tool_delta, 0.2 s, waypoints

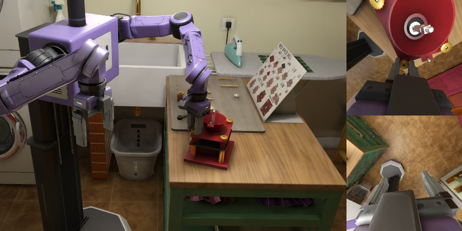R -184 542 883, 0 100 0, -53 0 -85, 94. L 110 713 1213, 0 100 0, 68 0 -74, 25. Base. Camera 851, 2 48 88, 100 -4 0

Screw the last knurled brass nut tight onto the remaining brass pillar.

R501500500500500500500 L505500485501500500475 B500500500
